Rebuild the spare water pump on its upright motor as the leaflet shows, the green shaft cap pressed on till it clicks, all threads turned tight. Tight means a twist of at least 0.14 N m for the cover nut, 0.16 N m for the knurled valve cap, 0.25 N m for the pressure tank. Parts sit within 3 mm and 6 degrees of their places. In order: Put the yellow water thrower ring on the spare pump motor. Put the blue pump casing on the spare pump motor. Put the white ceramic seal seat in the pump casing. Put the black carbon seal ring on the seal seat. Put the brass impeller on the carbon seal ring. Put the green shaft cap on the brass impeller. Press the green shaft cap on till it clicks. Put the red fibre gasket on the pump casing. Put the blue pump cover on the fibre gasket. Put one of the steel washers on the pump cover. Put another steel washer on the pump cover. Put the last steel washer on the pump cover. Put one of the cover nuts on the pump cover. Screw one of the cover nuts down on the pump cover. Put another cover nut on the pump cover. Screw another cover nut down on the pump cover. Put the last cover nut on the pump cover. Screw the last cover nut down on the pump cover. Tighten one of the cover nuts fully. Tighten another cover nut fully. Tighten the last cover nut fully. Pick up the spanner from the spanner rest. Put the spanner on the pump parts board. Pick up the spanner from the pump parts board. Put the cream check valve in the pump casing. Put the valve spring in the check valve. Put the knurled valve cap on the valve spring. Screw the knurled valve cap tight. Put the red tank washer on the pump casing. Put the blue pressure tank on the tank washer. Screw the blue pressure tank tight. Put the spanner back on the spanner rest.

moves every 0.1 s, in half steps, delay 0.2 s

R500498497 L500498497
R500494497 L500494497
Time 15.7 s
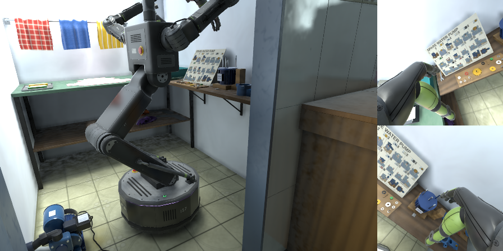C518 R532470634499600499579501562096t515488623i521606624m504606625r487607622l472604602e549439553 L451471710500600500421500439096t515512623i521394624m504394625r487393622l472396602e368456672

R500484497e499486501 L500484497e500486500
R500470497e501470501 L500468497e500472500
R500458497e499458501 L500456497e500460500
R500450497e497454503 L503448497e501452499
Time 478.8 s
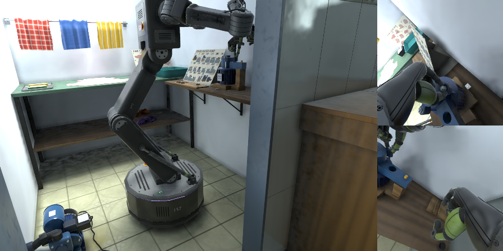C518 R579498582500600500587500550023t517521606i517573607m506544574r490540566l479539560e551476499 L580511653500600500531500405002t515465625i516440626m507457575r490460566l478461560e518456659

Lt502474489i504523489r500500497
L499502501500500500500t501481492i503516492m500500497l501500497
L497506500500504500500t502481492i503517492m500500497r500500497
L500506500500522500500i503518492m500500497r500500497l500500498
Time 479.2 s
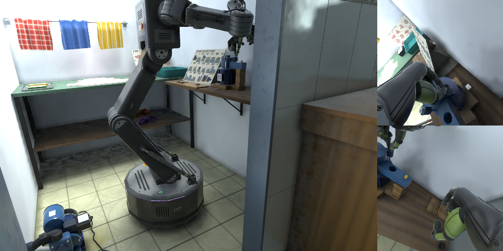C518 R579498582500600500587500550023t517521606i517573607m506544574r490540566l479539560e551476499 L580510653500600500531500405000t516459623i517447623m507456572r490460564l479461557e518456659

L500506500500542500500t502480491i503519491m500500497l500500498
L500506500499552499500t502479490i503520490m500500497r500500497l500500498e480484547
L499506501497556500500t502478489i504521489m500500497l500499498
L500508500499556501500t502478489i504522488m500500497r500499498l500499498
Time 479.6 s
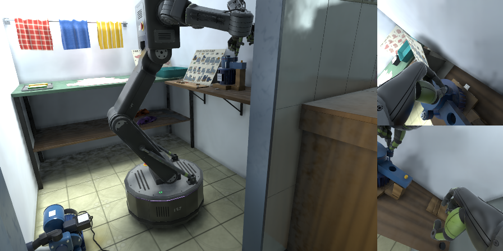C518 R579498582500600500587500550023t517521606i517573607m506544574r490540566l479539560e551476499 L580510653501600500507500400000t516458623i517446624m507456568r490460561l479461555e515454666

L500508503500550500500t501481491i504523488
L500510503500532500500t501480491m500499498r500499499l500499499
hold
L500510503t501479490i505524487r500499499l500499499
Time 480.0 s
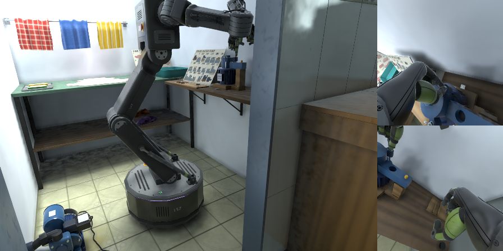C518 R579498582500600500587500550023t517521606i517573607m506544574r490540566l479539560e551476499 L580509653501600500474500403000t518457622i517445624m507456565r490459559l479459553e511451674

Lt501478489i504525486
hold
Lt500487494i503518492m500500502r500500501l501501501
Lt498503500i500502498m500501506r500500504l500501502
Lt498514503i499491501m500503507r500501504l500501504
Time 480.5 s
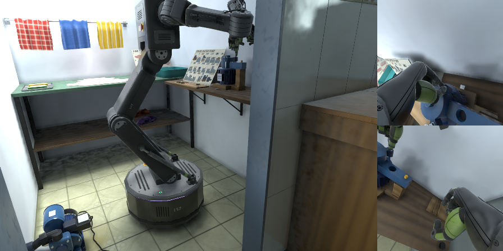C518 R579498582500600500587500550023t517521606i517573607m506544574r490540566l479539560e551476499 L580509653501600500473500404000t517456622i516445624m507455565r490459558l478459552e511451674

Lt498516503i499489501m499501507r500501507l500501503
Lt498516502i498487502m499500505
Li499493501m500500502r500501503l500500502
Lt500502500i500499500m500500501r500500501l500500502
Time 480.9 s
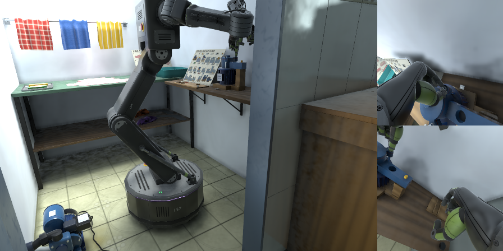C518 R580498582500600500587500550023t517521606i517573607m506544574r490540566l479539560e551476499 L580511653500600500473500404007t515469624i515437625m506457572r490460564l478460556e511452674

Lt500498500
Ll500500502
Lt500498500
hold
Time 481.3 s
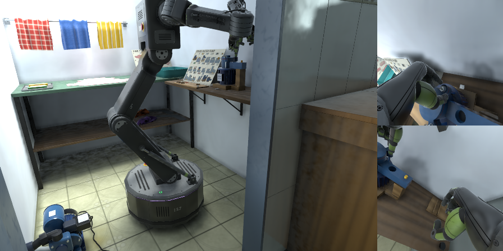C518 R579498582500600500587500550023t517521606i517573607m506544574r490540566l479539560e551476499 L580511653500600500473500404013t515474624i515434625m506457574r490460566l478460558e511452674

Ll501501501
L496496501t500501500
L496490501
L499480501
L499470501
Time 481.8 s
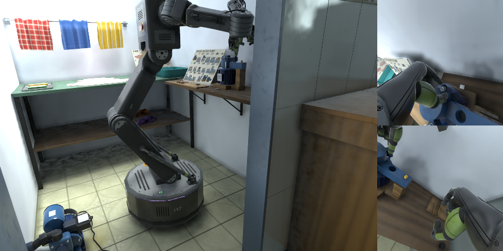C518 R580498582500600500587500550023t517521606i517573607m506544574r490540566l479539560e551476499 L580510653500600500473500404012t515473624i515434625m506457574r490460566l479461560e511452674

L497464500
L496464501
L496468501
L497478500
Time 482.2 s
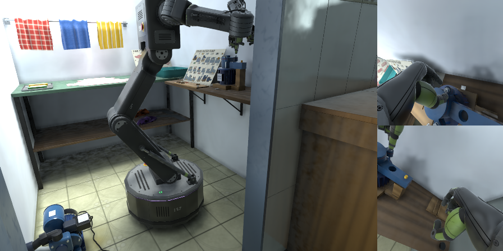C518 R579498582500600500587500550023t517521606i517573607m506544574r490540566l479539560e551476499 L580504653500600500473500404013t515473624i515434625m506457574r490460566l479461560e511449674

hold
hold
hold
Lt500501500i499498500
Lt500509502i499488502
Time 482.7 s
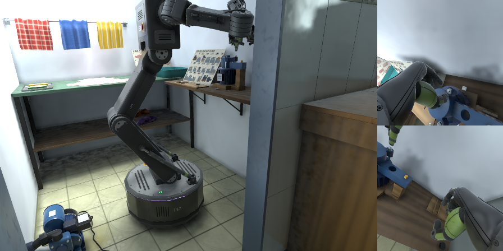C518 R580498582500600500587500550023t517521606i517573607m506544574r490540566l479539560e551476499 L580501653500600500473500404013t515473624i515434625m506457574r490460566l479461560e511447674

Lt500523502i499476502
Lt501532500i500467499
L497498503t501530497i501474497
Li501484496
hold
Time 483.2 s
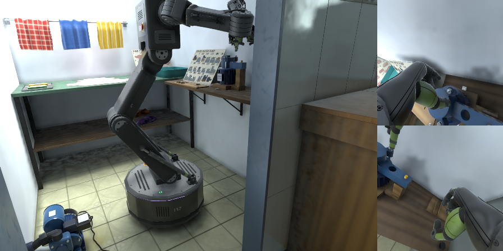C518 R579498582500600500587500550023t517521606i517573607m506544574r490540566l479539560e551476499 L580501653500600500473500404053t515499626i514405627m506457574r490460566l479461560e511447674

hold
hold
L480496507500510500500t500489501i500512500
L460492515500522500500
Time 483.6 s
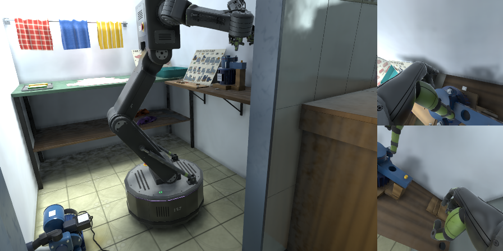C518 R580498582500600500587500550023t517521606i517573607m506544574r490540566l479539560e551476499 L580501653500600500473500404069t515512623i515398625m506457574r490460566l479461560e511447674

L442490522499530499500t500487500e454482565
L432490526499534499500t500490496i500510488
L425490527499534501500t500489489i501512482
L422494527500534503500t500487483i501510484
